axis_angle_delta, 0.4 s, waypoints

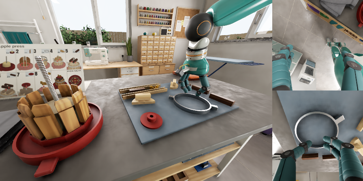R 273 -484 897, -8 -27 -96, 95 -30 0, 30, tips 0 -24 146, 12 23 147, -12 23 147. L 275 391 1181, 0 0 -100, 0 -100 0, 126, tips 0 75 145, 12 -74 147, -12 -74 147. Base. Head -42 26. Camera 176 -62 1072, 67 -61 -44, -67 -74 0

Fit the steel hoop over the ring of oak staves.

right position: 0.0 -0.1 -0.5; rotation: -0.69 -0.64 -0.33 0.1; gripper: 4.3; thumb: 0.0 -1.2 0.2; index: 0.0 1.2 0.2; middle: 0.0 1.2 0.2
left position: 0.0 0.0 0.0
base: 0.0 0.0 0.0
head: 0.1 0.0
